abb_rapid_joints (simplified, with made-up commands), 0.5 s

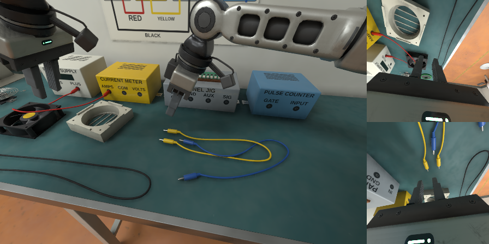R joints 105 13 -92 83 110 -72 -14, 460 70 90, 4 37 -93, -99 12 0, 24. L joints 148 50 -129 109 108 -102 125, 391 319 168, 6 37 -93, -99 16 0, 24. Torso joints 234. Base. Head 6 39. Camera 125 9 318, 77 8 -63, 10 -99 0
T_ROB_R: MoveAbsJ [105.2,12.9,-92.3,82.6,109.9,-72.0,-14.2], v10, fine, tool0;
T_ROB_R: g_MoveTo 23.6;
T_ROB_L: MoveAbsJ [148.4,49.7,-129.2,108.8,107.6,-102.2,125.4], v10, fine, tool0;
T_ROB_L: g_MoveTo 23.6;
Set_torso [233.6];
Set_base [0.0,0.0,0.0];
Set_head [5.8,39.1];

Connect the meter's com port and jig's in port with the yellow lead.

T_ROB_R: MoveAbsJ [102.7,13.2,-93.1,83.6,108.0,-70.2,-15.4], v40, fine, tool0;
Set_base [-0.1,0.0,0.0];
